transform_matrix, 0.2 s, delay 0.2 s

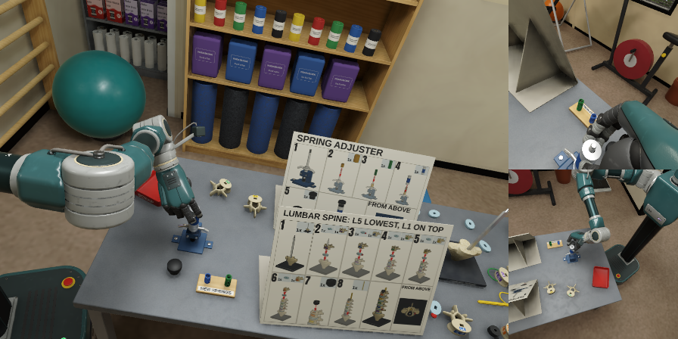R 548 -134 138, 35 3 -94, 6 -100 -1, 18, tips 15 29 124, 24 62 125, 6 63 125, -10 40 64, -21 40 57. Base. Camera 427 -709 846, 31 67 -67, 95 -27 16
matrix: 0.935 0.059 0.349 0.548 0.053 -0.998 0.027 -0.134 0.350 -0.007 -0.937 0.138; gripper: 0.018; thumb: 0.015 0.029 0.124; index: 0.024 0.062 0.125; middle: 0.006 0.063 0.125; ring: -0.010 0.040 0.064; little: -0.021 0.040 0.057
base: 0.000 0.000 0.000

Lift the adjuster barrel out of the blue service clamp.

matrix: 0.935 0.060 0.349 0.548 0.054 -0.998 0.027 -0.134 0.350 -0.006 -0.937 0.166; gripper: 0.003; thumb: 0.017 0.049 0.117; index: 0.022 0.049 0.121; middle: 0.006 0.052 0.121; ring: -0.010 0.040 0.059; little: -0.021 0.040 0.054
